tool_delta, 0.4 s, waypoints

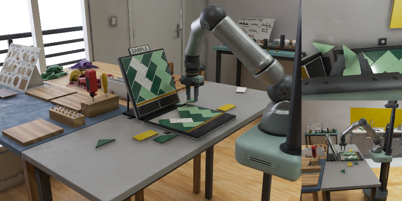R 194 522 1619, 1 100 0, 74 -1 -67, 34. Base. Camera 581, -1 31 95, 100 3 0

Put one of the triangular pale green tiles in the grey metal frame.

R466473508501499501466 B500500500
